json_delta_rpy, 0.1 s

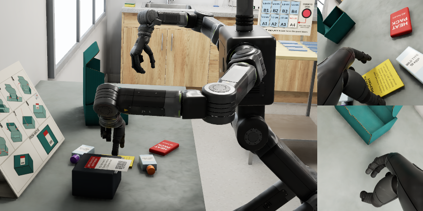R 372 -292 983, -42 4 -91, 77 55 -33, 40, tips 15 19 124, 24 74 125, 7 74 125, -10 40 66, -21 40 59. L 441 410 889, 0 -1 -100, 6 100 -1, 96, tips 15 9 124, 24 -101 126, 6 -103 126, -10 -40 66, -21 -39 60. Base. Camera 332 1827 1490, -1 -95 -30, -100 -1 4

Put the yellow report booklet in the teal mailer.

{"left": {"position": {"x": -0.4, "y": 0.1, "z": -6.2}}}
